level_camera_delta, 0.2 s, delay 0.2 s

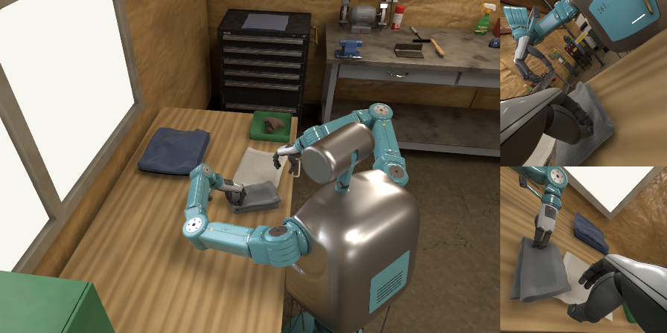R 148 1016 1211, -2 100 0, -84 -2 55, 42, tips 15 19 125, 21 75 126, 4 75 125. L -45 1131 1124, 17 98 4, -95 17 -25, 0, tips 15 -41 124, 21 -53 126, 4 -53 125. Base. Camera 1979, 0 64 77, 100 -1 0

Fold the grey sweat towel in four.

R482523467499535499499t500500500i500499500m500499500 L500501500t500501500i500500500m500500500
